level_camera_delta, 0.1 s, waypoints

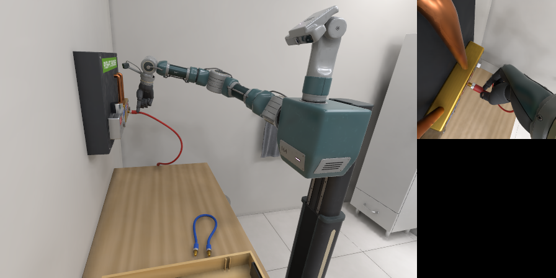R -326 258 1055, -13 88 -45, -21 42 88, 0, tips 15 36 125, 16 56 126, 6 43 71, -10 40 63, -21 40 57. Base. Camera 635, 2 34 94, 100 -6 0

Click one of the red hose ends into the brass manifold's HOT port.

R496500498500500501500t501511497i501491497m500500499r500500500l501500499 B500499501
